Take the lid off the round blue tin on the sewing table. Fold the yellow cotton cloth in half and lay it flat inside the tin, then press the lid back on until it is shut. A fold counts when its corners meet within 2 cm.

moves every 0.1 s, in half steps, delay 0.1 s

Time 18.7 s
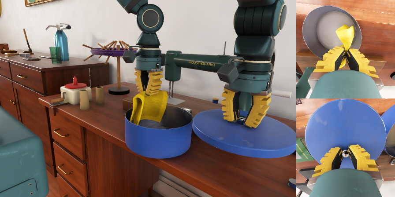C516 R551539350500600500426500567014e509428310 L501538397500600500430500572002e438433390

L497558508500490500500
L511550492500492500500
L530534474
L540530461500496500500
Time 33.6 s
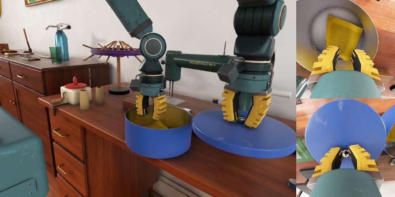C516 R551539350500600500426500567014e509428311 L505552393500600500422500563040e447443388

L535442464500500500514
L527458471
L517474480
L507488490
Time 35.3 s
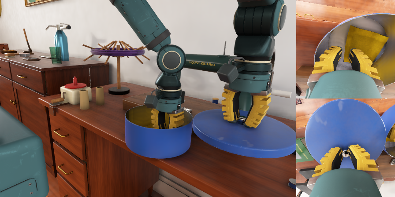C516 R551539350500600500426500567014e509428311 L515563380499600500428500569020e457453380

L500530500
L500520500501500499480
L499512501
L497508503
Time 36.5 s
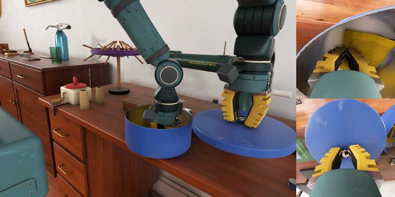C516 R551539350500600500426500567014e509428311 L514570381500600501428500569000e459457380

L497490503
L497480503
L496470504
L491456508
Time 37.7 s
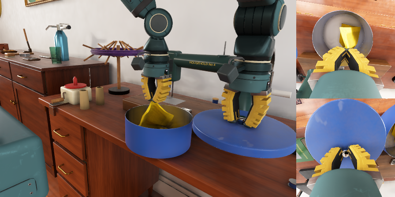C516 R551539350500600500426500567014e509428311 L506538390500600500428500569000e443436385

L476434526500498500500
L477440525
L477446525500496500500
L483460520
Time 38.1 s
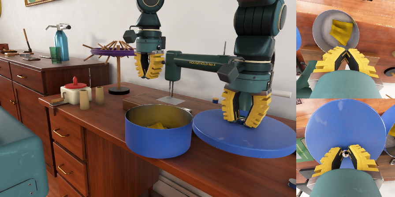C516 R551539350500600500426500567014e509428311 L501524396501600500427501568000e433427388

L490474513
L496490504
L499496501
hold
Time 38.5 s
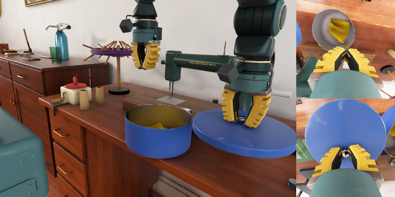C516 R551539350500600500426500567014e509428311 L499519399501600500426501567000e429423388

hold
L506510497500502500500
L513520490500506500500
L522536482501510501500
L529550475500514500500
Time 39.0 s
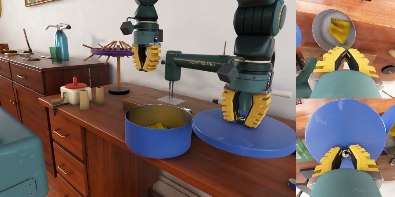C516 R551539350500600500426500567014e509428310 L500521398500600500427500569000e430425388

L537564467500520500500
L543574464500524500500
L542576465500524500500
L534574469500522500500
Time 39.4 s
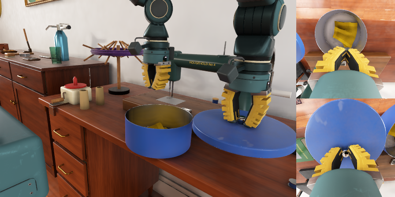C516 R551539350500600500426500567014e509428311 L508534391500600500438500578000e441434387

L527570476500518497500
L519568485500514497500
L511568492500512500500
L507568493500510500500
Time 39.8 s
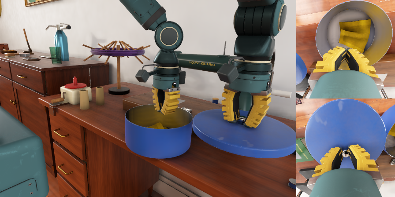C516 R551539350500600500426500567014e509428310 L514550386500600500449500586000e450445386

L506564494500508500500
L503562497500508500500
L503548500
L500534500
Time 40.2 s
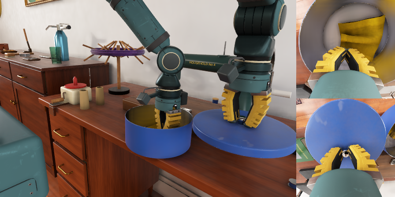C516 R551539350500600500426500567014e509428310 L515564385499600500455500589000e456455385

L501522499
L501518501
L504512507501494496500
L508504511504488493500
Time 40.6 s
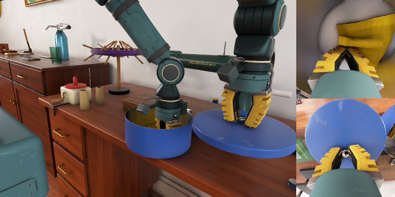C516 R551539350500600500426500567014e509428311 L515570385500600500456500590000e457460385

L512504519506480492500
L515502524507476490500
L515502527507474490500
L515502524506474489500
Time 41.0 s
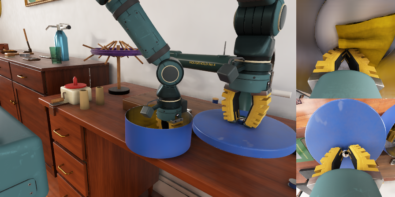C516 R551539350500600500426500567014e509428311 L518570388505600505444499583000e458459383

L515502521506478489500
L511502517506484492500
L506494509504490496500
L500484503
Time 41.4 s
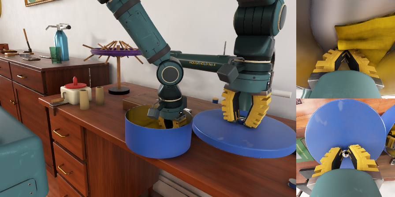C516 R551539350500600500426500567014e509428311 L521569393511599510432500573000e459459380

L497470497
L494458491499500501510
L489454480494498506509
L483456471490496510518
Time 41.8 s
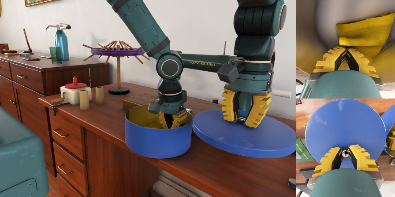C516 R551539350500600500426500567014e509428311 L520564392511599511431500572000e457454379

L478462466489496511500e481474515
L477468464487496513510e484478512
L482476470490498510500e490484504
L489486480493498507500
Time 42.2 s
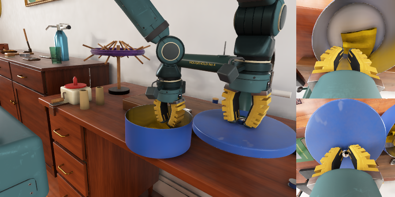C516 R551539350500600500426500567014e509428311 L516555385503600503429500570021e454448381

L493492490
L499498499
hold
hold
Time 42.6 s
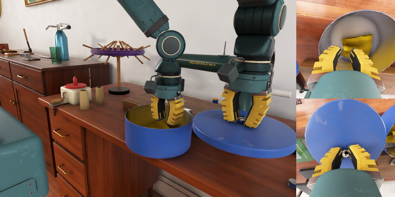C516 R551539350500600500426500567014e509428311 L515553382500600500428500569024e453446381

L500500500500528500506
L500500500500558500500
L499500501500580500500
L500500500500594500500
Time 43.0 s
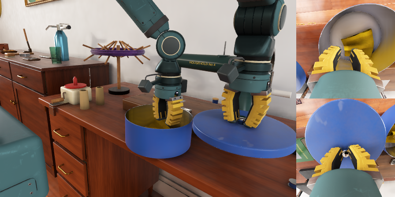C516 R551539350500600500426500567014e509428311 L515553382500600500450500587024e452447383

L500500500500602500500
L500502500500598500500
L503508503500572500500
L506514506500542500500
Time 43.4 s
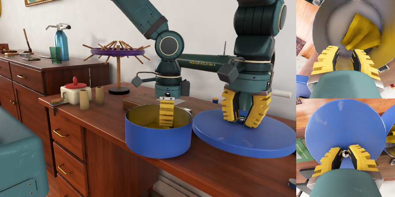C516 R551539350500600500426500567014e509428311 L515553382500600500519500598032e450450390

L507518507500532500500
L507520510500532500500
L508522509500532500500
L507520507500532500500
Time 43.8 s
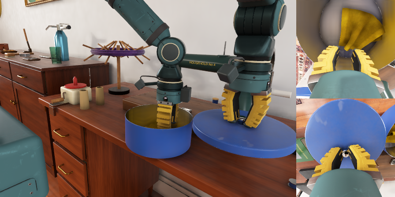C516 R551539350500600500426500567014e509428311 L516557384500600500543500590032e451454393

L507520507500530500500
L507516507501526499500
L503510503500516500500
hold
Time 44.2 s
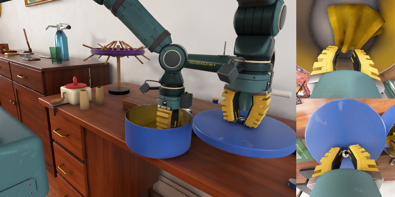C516 R551539350500600500426500567014e509428311 L518561386500600500561500579032e452459395

hold
hold
L500510500497500497495
L500520497493502496500
L499530496492502497500
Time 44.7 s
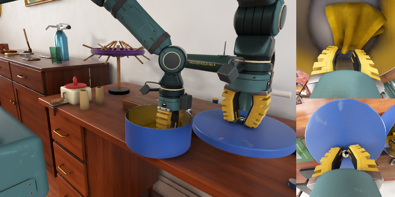C516 R551539350500600500426500567014e509428311 L518563386501600498562501578032e452460396

L500532494493502498495
L500530497
L500522500497500500510
L499512499
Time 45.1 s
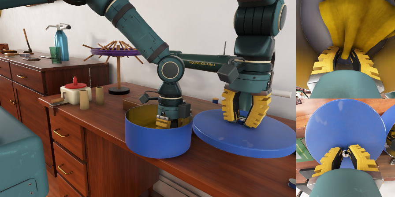C516 R551539350500600500426500567014e509428311 L518569385502600494563504577028e453465398

L497504497500502500522
L494506497
L492504494500502500529
L490504493500504500500
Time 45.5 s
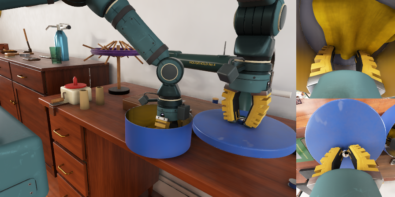C516 R551539350500600500426500567014e509428311 L517570385502600494564504577056e453466398

L492504494500504500510
L492504494500504500500
L492504494
L493506496500502500500
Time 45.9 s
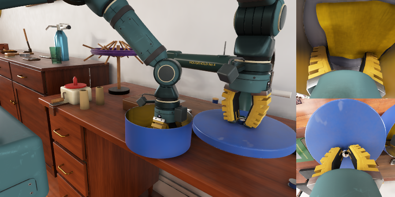C516 R551539350500600500426500567014e509428311 L515570383501600494566504575074e453465398

L494506497500502500500
hold
hold
hold
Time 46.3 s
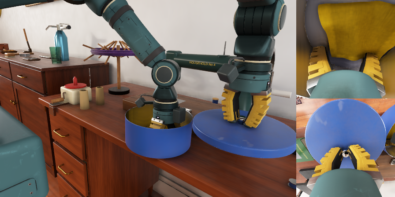C516 R551539350500600500426500567014e509428311 L514571383502600494567503574075e453465398

L497492500503498503500
L499478501506496503483
L501458501507488502500
L501446501507480502471
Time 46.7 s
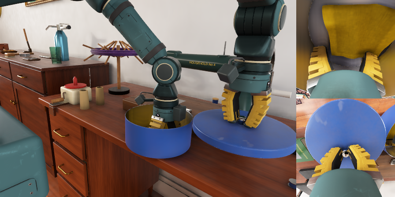C516 R551539350500600500426500567014e509428311 L514568383501600497565502576074e453463397

L500454500504478501500
L501468501501474501470
L501484501501448501500
L500494500500416500500e505486479
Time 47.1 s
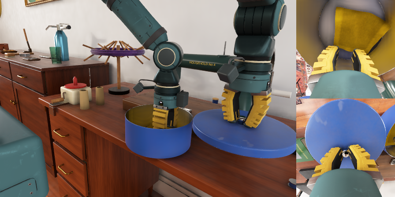C516 R551539350500600500426500567014e509428311 L514559383500600500549500587026e451455394

L501498499500398500500
L500500500499392501500
L501500499500392500500
L500498500500398500500
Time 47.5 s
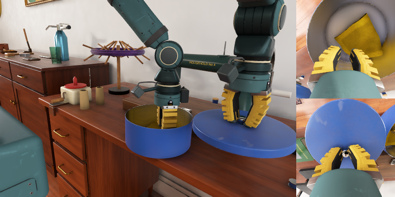C516 R551539350500600500426500567014e509428311 L514559383500600500475500597024e453452388

L503492500500422500500
L503486500500450500500
L503490500500476500500
hold
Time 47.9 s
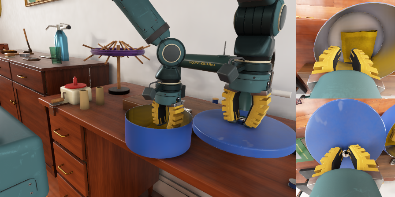C516 R551539350500600500426500567014e509428311 L515557383500600500431500573024e454449382

hold
L503508503500494500500
L508516506499486499500
L515524510497478497500
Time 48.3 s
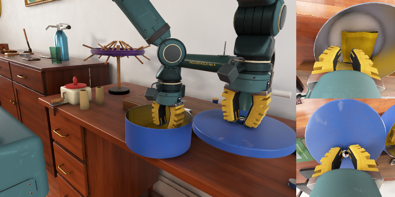C516 R551539350500600500426500567014e509428311 L515558383500600500428500569024e455450381

L518530513499474496500
L514532512497476497500
L511528509497482497500
L507528504499488499500
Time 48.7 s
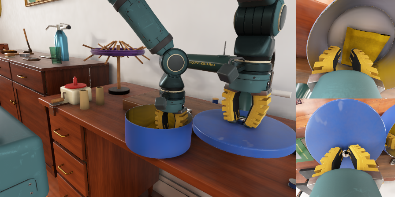C516 R551539350500600500426500567014e509428311 L519564386502600498417503556024e457455382

L503526500
L501524499
L501518501501502499475
L497512503
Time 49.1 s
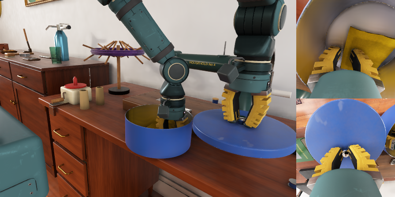C516 R551539350500600500426500567014e509428311 L520569386503600498415503553025e459460382

L494510503500500500500
L493512504
L493510504
L494510503
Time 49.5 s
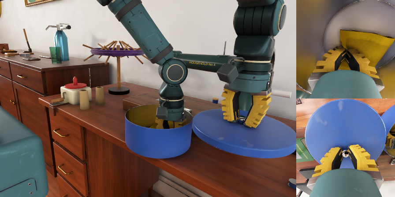C516 R551539350500600500426500567014e509428311 L519570387503600499415503553000e459460382

L493510504
hold
hold
L494510503
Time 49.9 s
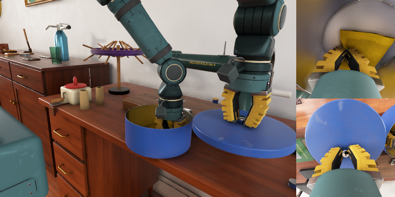C516 R551539350500600500426500567014e509428311 L518570387503600498415504553000e459460382

hold
L494508503
L496502501
L496494501
L496486501
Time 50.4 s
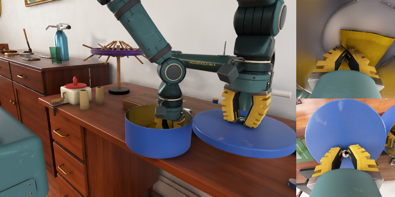C516 R551539350500600500426500567014e509428311 L518569387503600498415503553000e458459382

L494476503
L490462504
L487450507
L483446508501502501500
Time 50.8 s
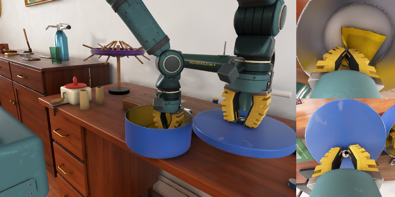C516 R551539350500600500426500567014e509428311 L516563388503600498415504553000e456455383

L482446507501504501500
L480446508503506503500
L480452508501506504500
L484462507501506504500
